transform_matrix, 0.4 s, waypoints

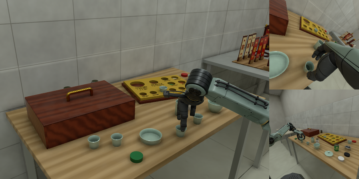R 412 55 65, 2 -3 -100, 62 -78 4, 60, tips 20 17 149, 31 96 150, 8 96 150, -13 48 80. Base. Camera -39 771 555, 66 -64 -40, -69 -72 3
matrix: 0.783 0.622 0.024 0.412 0.622 -0.782 -0.028 0.055 0.001 0.037 -0.999 0.065; gripper: 0.060; thumb: 0.020 0.017 0.149; index: 0.031 0.096 0.150; middle: 0.008 0.096 0.150; ring: -0.013 0.048 0.080
base: 0.000 0.000 0.000

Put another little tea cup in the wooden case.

matrix: 0.783 0.622 0.016 0.412 0.622 -0.783 -0.019 0.056 0.001 0.024 -1.000 0.063; thumb: 0.020 0.016 0.149; ring: -0.014 0.048 0.079
